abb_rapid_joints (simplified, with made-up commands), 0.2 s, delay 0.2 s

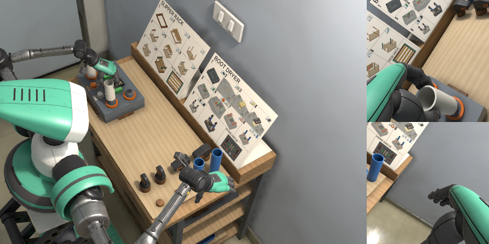R joints 57 105 -21 115 100 -74 20, 431 -412 1104, 0 0 -100, 100 0 0, 96, tips 15 -12 123, 21 106 124, 4 106 125, -13 107 122, -28 104 102. L joints 89 103 -72 128 100 -58 -5, 414 328 968, 0 -1 -100, -86 50 0, 34, tips 16 -20 124, 25 -70 125, 6 -69 125, -10 -42 56, -22 -42 51. Torso joints 202. Base. Camera -104 -943 2378, 38 51 -77, 84 -54 5
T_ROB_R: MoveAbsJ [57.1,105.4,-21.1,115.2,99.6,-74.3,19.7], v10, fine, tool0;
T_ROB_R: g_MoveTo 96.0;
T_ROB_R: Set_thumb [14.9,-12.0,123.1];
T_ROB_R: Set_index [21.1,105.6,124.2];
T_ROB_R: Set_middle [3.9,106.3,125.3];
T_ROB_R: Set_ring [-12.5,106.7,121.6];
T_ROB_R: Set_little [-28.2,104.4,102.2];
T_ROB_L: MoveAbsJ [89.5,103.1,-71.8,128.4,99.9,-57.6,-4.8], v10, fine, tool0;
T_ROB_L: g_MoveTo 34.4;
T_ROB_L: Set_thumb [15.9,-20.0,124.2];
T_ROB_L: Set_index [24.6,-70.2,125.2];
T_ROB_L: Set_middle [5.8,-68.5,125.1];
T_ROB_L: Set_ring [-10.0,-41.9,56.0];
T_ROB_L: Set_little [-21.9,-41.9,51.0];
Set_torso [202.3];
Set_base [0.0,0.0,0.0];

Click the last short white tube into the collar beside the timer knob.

T_ROB_L: MoveAbsJ [89.0,102.8,-71.7,129.1,97.3,-57.3,-3.4], v30, fine, tool0;
T_ROB_L: g_MoveTo 19.5;
T_ROB_L: Set_thumb [19.1,-54.1,113.1];
T_ROB_L: Set_index [22.0,-52.7,120.3];
T_ROB_L: Set_middle [5.5,-52.2,118.9];
T_ROB_L: Set_ring [-10.5,-41.4,56.7];
T_ROB_L: Set_little [-21.6,-41.9,50.8];
Set_base [-0.1,0.0,0.0];
